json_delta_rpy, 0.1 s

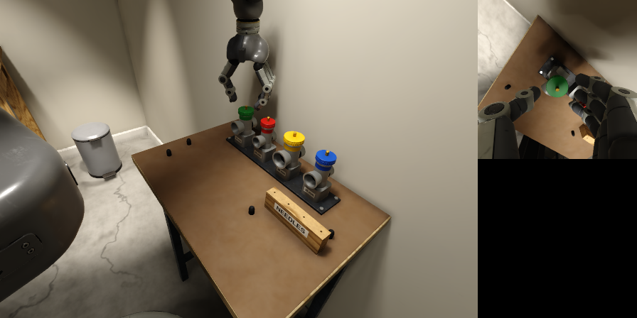R 691 93 170, 5 0 -100, 34 -94 2, 63, tips 0 -43 175, 30 40 178, 0 43 178, -30 41 178. Camera 118 -279 458, 65 45 -61, 58 -81 3

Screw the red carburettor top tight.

{"arm": {"position": {"x": -2.1, "y": -8.9, "z": 1.7}, "rotation": {"roll": 0.1, "pitch": 0.4, "yaw": 11.4}, "grip": 0.40}}
